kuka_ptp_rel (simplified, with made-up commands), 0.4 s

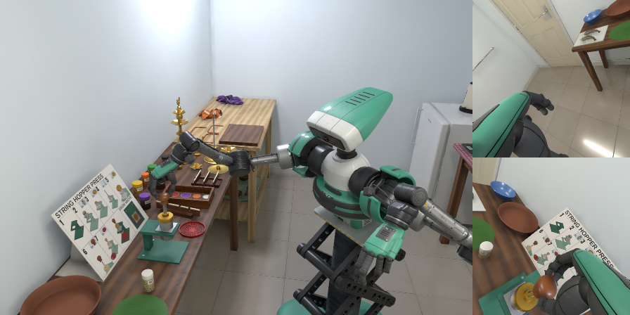R joints 82 34 -35 77 37 -94 29, 679 -291 1041, 3 -1 -100, 98 -21 3, 33, tips 16 23 124, 24 71 125, 6 70 125, -10 43 56, -22 42 51. L joints 148 107 -97 129 83 -96 31, 373 416 1072, 1 0 -100, -98 -19 -1, 77, tips 15 -1 124, 24 -93 126, 6 -93 126, -10 -41 66, -21 -40 59. Torso joints 192. Base. Camera 1067 933 1748, -45 -79 -41, -87 50 0

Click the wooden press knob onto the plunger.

R: PTP_REL {A1 -1.28, A2 0.30, A3 0.05, A4 0.69, A5 -0.16, A6 0.71, A7 0.38}
R: GRIP(18.0)
R: SET_thumb({thumb_x -2.4, thumb_y -7.8, thumb_z 5.5})
R: SET_index({index_x 0.9, index_y 3.9, index_z 1.8})
R: SET_middle({middle_x 0.4, middle_y 3.2, middle_z 1.8})
